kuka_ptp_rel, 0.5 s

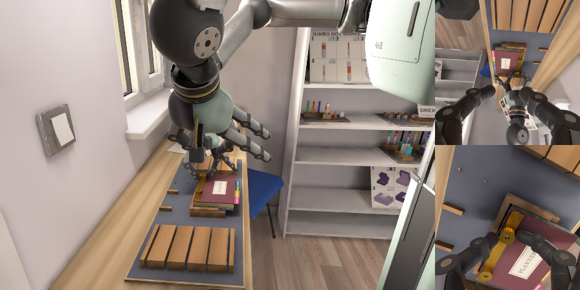R joints 95 8 -123 78 -58 11 -46, 566 -47 75, 0 1 -100, -88 -47 0, 22, tips 0 -21 144, 23 98 133, 0 19 146, -23 97 134. L joints 100 62 -98 103 -64 30 -42, 522 214 272, -1 -57 -82, 100 -2 0, 30, tips 0 25 145, 23 -103 129, 0 -23 146, -23 -102 129. Torso joints 856. Base. Camera 473 642 455, 7 -92 -38, -100 -7 0

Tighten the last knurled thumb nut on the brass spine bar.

R: PTP_REL {A1 -0.06, A2 0.00, A3 0.16, A4 0.05, A5 -0.16, A6 -0.37, A7 4.97}
R: GRIP(0.3)
R: SET_thumb({thumb_x 0.0, thumb_y 15.3, thumb_z -5.4})
R: SET_index({index_x 0.0, index_y -2.0, index_z 1.9})
R: SET_middle({middle_x 0.0, middle_y -22.6, middle_z -9.2})
R: SET_ring({ring_x 0.0, ring_y -1.0, ring_z 0.9})
L: GRIP(30.1)
